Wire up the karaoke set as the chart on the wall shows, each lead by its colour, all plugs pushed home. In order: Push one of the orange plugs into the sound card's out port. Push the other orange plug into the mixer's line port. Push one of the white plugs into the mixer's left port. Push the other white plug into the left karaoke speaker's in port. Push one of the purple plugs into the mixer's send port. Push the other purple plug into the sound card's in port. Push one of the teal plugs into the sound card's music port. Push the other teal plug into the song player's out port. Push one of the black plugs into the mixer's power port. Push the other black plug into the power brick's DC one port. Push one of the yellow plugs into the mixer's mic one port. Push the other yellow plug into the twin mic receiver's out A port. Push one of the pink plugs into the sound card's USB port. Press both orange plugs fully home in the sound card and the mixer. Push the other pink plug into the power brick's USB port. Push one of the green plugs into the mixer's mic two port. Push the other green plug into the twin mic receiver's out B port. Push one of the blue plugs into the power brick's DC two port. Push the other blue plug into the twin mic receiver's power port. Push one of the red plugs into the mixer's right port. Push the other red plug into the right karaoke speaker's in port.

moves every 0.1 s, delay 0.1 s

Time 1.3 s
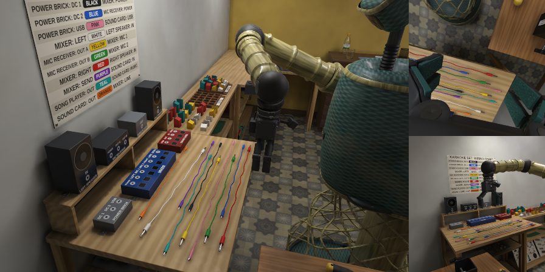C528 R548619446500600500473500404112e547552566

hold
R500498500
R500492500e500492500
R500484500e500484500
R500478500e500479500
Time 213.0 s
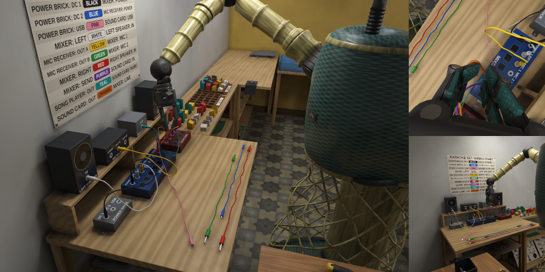C528 R468633532517593468401515492026e529511621

hold
hold
hold
hold
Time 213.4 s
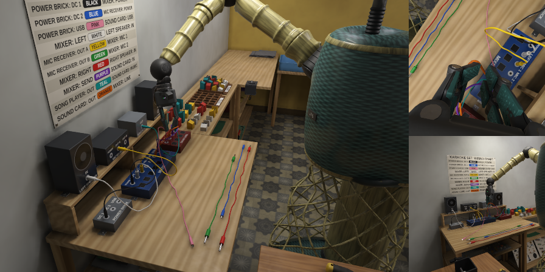C528 R468633532517593468401515492026e529511621

hold
hold
hold
R506496499501499502500
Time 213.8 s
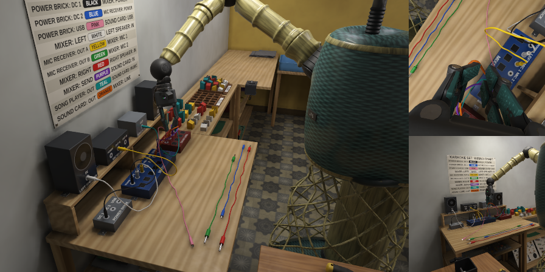C528 R468633532517593468401515492026e529511621

R504504505506500505500
R504505508507500507500
R504506511508500507500e505483486
R502508515509500508500e505480481
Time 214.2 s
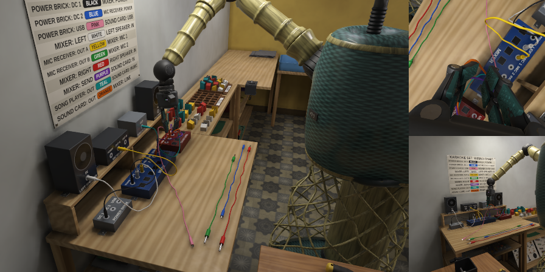C528 R468635534511596475401510494029e529505615

R501509516509501508500
R501508515510501508500
R501508514511501509500
R501509514511501509500
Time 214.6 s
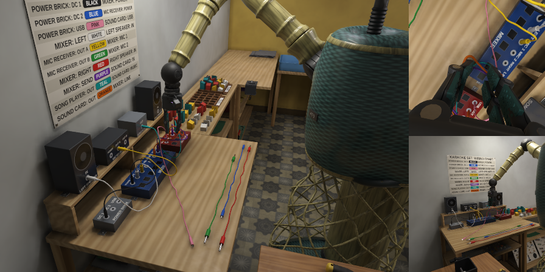C528 R469639540499599488400499496032e531496604

R501509515511501509500
R500508515510501508500e500480444
R500505512508501507500e500485448
R501503507505500504500
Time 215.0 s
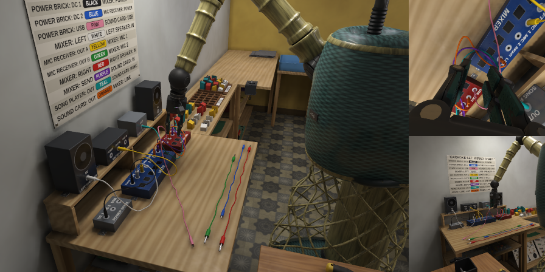C528 R469644547485599505401485496033e531486581

hold
hold
hold
hold
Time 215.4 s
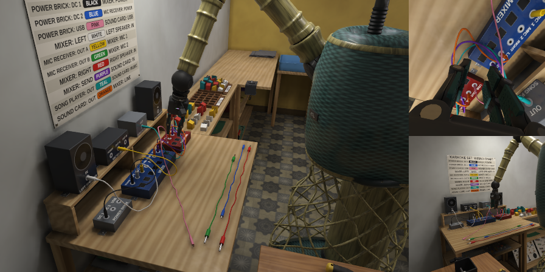C528 R469645549481598509402482495033e532484573

R503487502501499500490
R507475507501496501500
R511473518504486502500e525481519
R513479528507475503500e525483519
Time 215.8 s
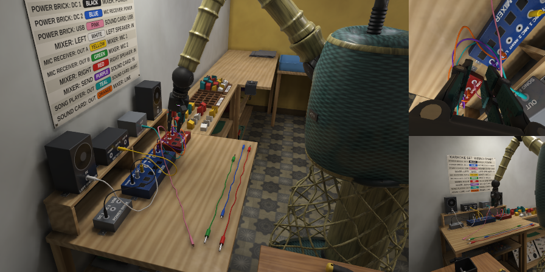C528 R470640550480598509402481493022e536480575

R510487533509469502500e521486514
R508493534511467502500e516490509
R507499531512466501500
R506504529512465500500
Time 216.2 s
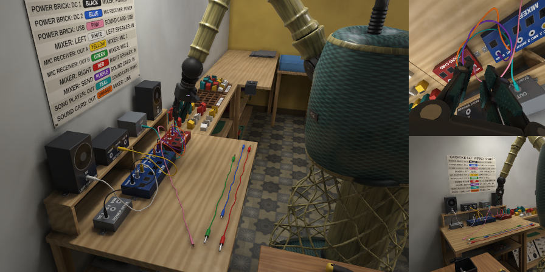C528 R474633564472595511415481450023e545474582

R503508528511465500500e499501500
R501513527511466499500e495507512
R497522526510470499500e489518528
R493531524508476499500e482528538
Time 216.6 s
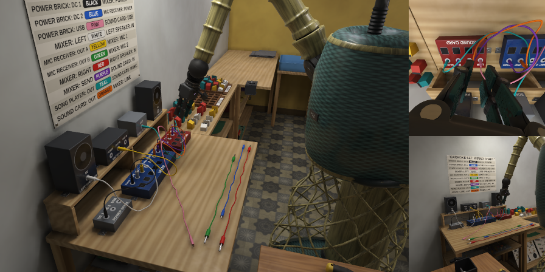C528 R476637576466593511452493412023e545474584

R489537518504486499500e478535541
R486538511501495500500e477538537
R488533506e480534528
R492523502
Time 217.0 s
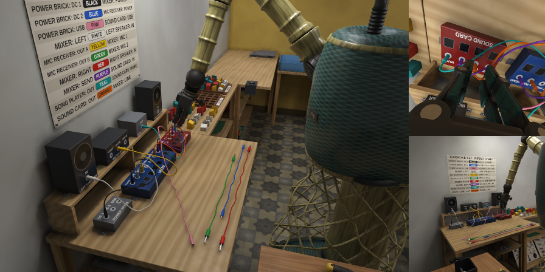C528 R471652585465593509475500403023e535488599

R496511500
hold
hold
hold
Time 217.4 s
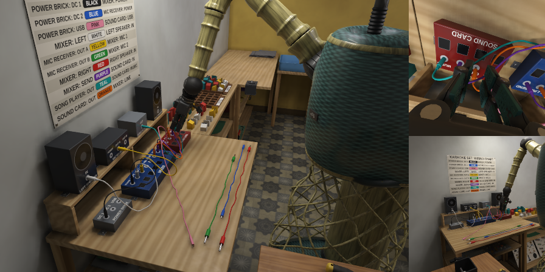C528 R469659585464593509474500403023e532495604

hold
R500500500
R500500499
hold
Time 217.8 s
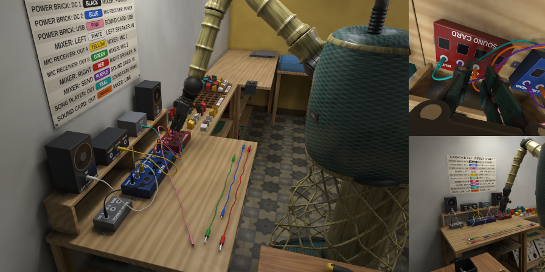C528 R469658585464593509474500403023e532495604

hold
hold
R496504501
R493509502
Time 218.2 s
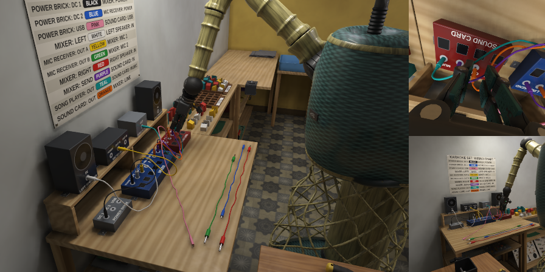C528 R469659585464593509474500403023e532495604

R491511502
R491511503
R492509503
R494508502
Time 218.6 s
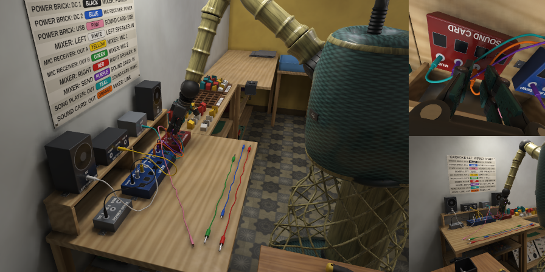C528 R465663586464593509474500403023e528499604

R496505501
hold
R500500500
hold
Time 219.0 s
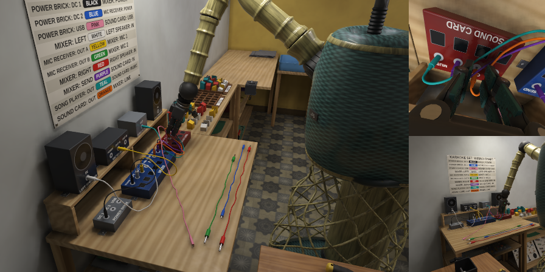C528 R463665587464593509474500403023e527501605

hold
hold
hold
R500500500500500500477
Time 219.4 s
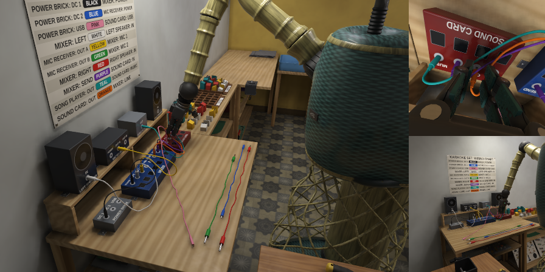C528 R463665587464593509474500403023e527502605

hold
hold
hold
hold
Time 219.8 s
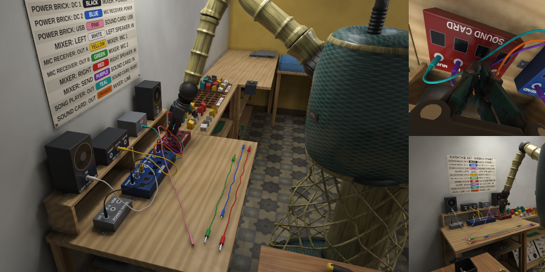C528 R463665587464593509474499403004e527502605

hold
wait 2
R501500499
R502500499501500500500
R503501499
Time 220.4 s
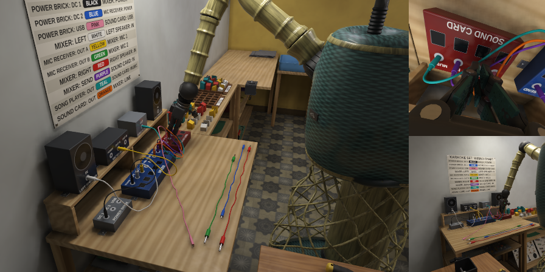C528 R463665587464593509474500403004e527502606

R503501499
R503502499
hold
R501502500
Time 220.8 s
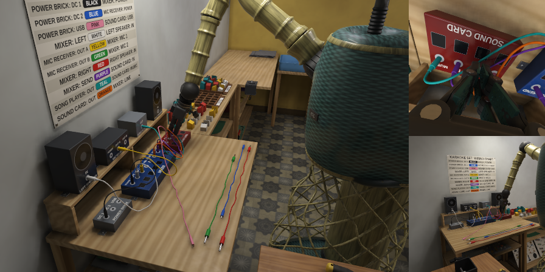C528 R464665586463593510474500403004e527502607

hold
hold
hold
R500503500
R500505500
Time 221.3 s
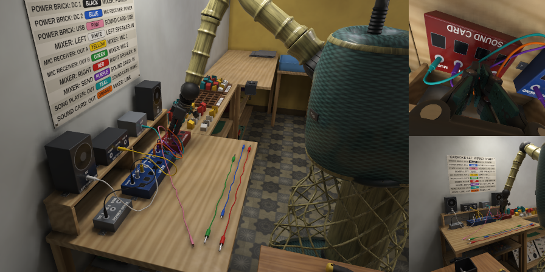C528 R465665586463593510474500403003e527502607

R500506500
R500508501e495505497
R500510501e494506497
R500511501e494507498
